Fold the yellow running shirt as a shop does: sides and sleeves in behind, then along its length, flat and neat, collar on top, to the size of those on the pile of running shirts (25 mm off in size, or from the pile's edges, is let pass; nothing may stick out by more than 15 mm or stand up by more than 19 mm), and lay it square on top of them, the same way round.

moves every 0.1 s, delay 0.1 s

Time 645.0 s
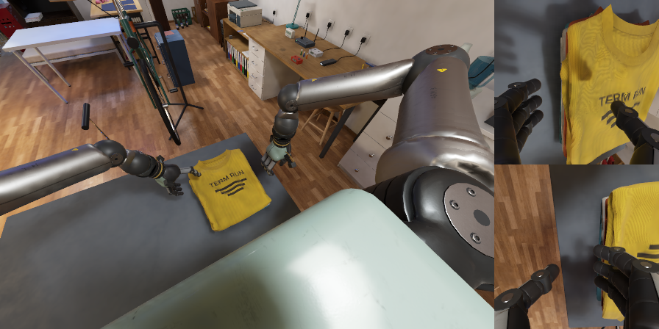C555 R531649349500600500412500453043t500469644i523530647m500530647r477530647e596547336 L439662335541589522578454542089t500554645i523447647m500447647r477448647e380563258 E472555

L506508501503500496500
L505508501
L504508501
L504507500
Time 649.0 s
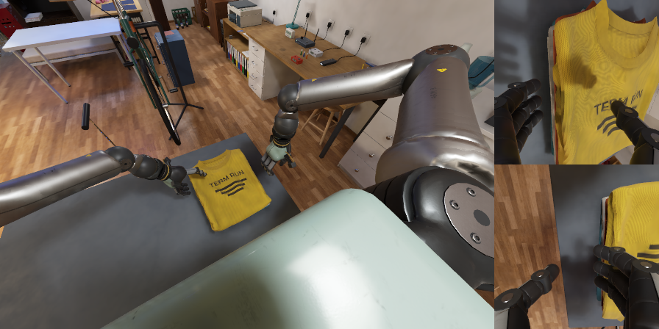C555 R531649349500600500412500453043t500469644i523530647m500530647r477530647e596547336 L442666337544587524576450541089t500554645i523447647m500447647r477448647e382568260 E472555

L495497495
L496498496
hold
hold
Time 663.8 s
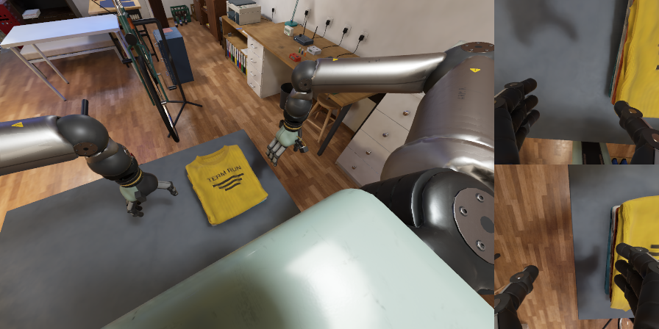C556 R539637355500600499412500453099t500441645i523557647m500558647r477558647e604544331 L426637303500600500588500548099t500559645i523442647m500442647r477443647e379534255 E472555

B443501499
B447501500
B456500500
B467500500
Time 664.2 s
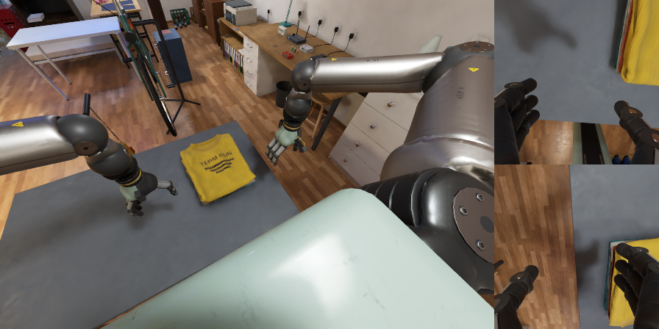C555 R538636357500600500412500452099t500441645i523557647m500558647r477558647e601544335 L424636305500600501588500548099t500559645i523442647m500442647r477443647e376535259 E472555

B483500500
hold
hold
hold
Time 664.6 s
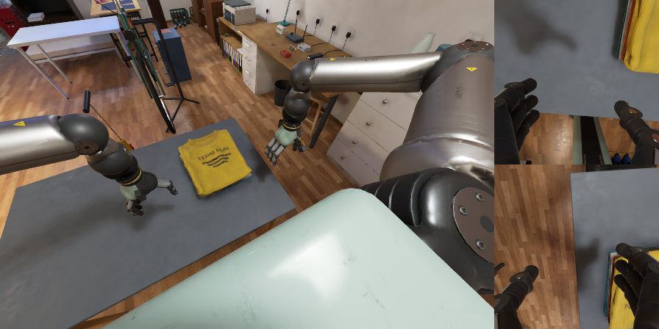C555 R538637357500600500412500452099t500441645i523557647m500558647r477558647e602544333 L424636305500600501588500548099t500559645i523442647m500442647r477443647e378535256 E472555

hold
hold
hold
hold
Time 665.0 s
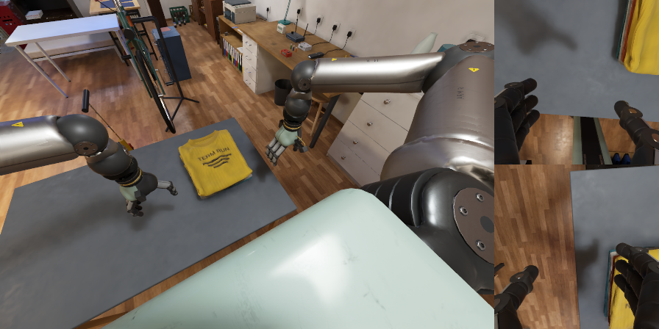C555 R538636356500600500412500452099t500441645i523557647m500558647r477558647e603544331 L425636304500600501588500548099t500559645i523442647m500442647r477443647e379535255 E472555

hold
hold
hold
hold
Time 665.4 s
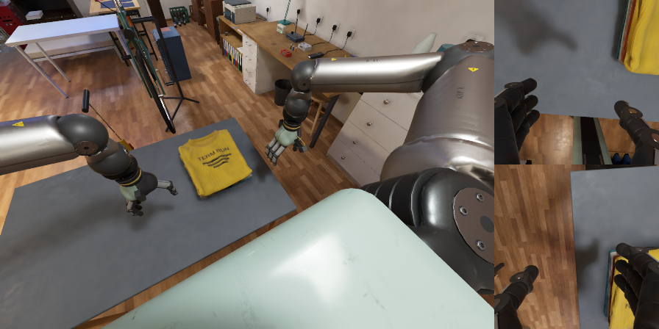C555 R538637357500600500412500452099t500441645i523557647m500558647r477558647e603544331 L425636304500600500588500548099t500559645i523442647m500442647r477443647e379535255 E472555

hold
hold
hold
hold
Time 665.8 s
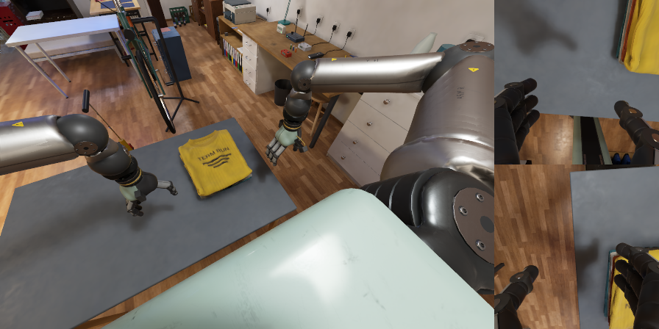C555 R538636357500600500412500452099t500441645i523557647m500558647r477558647e603544331 L425636304500600501588500548099t500559645i523442647m500442647r477443647e379535255 E472555

hold
hold
hold
hold
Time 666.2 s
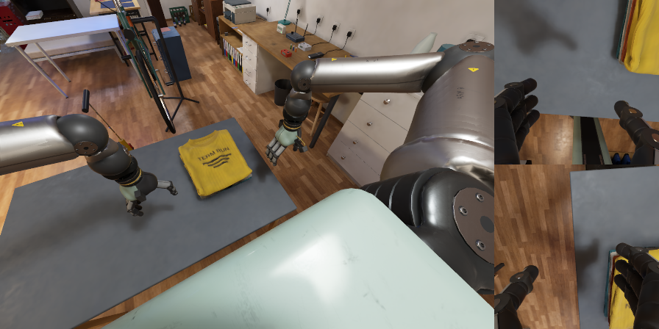C555 R538637357500600500412500452099t500441645i523557647m500558647r477558647e603544331 L425636304500600500588500548099t500559645i523442647m500442647r477443647e379535255 E472555

hold
hold
hold
hold
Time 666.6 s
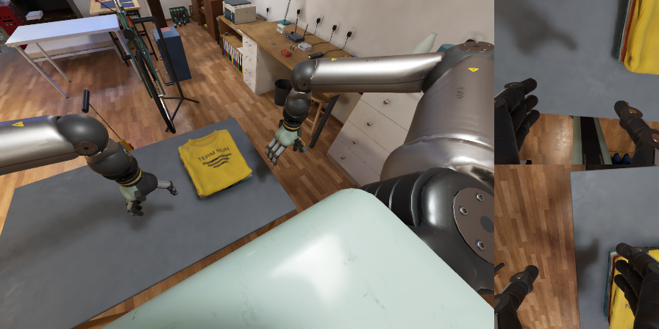C555 R538637357500600500412500452099t500441645i523557647m500558647r477558647e603544331 L425636304500600500588500548099t500559645i523442647m500442647r477443647e379535255 E472555

done
